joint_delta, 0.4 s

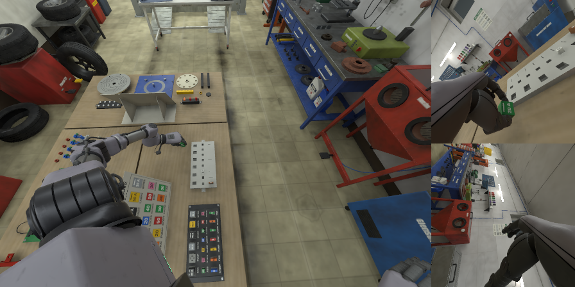R joints -11 52 135 154 46 -163, 509 -376 1270, 72 -62 -30, 67 53 52, 96, tips 15 -12 123, 26 105 124, 5 106 125, -16 106 122, -40 102 103. L joints -22 54 67 144 -34 -110, 324 560 904, 34 -2 -94, -86 39 -32, 11, tips 13 -28 124, 22 -63 125, 5 -45 63, -12 -43 56, -28 -41 51. Torso joints 667. Base. Camera 201 51 1763, 31 38 -87, 78 -63 0

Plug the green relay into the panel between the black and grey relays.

Rt500500500r500500500 L497500488507500667489t505474491i498524490m500500500r500500500l500500500 B500500500
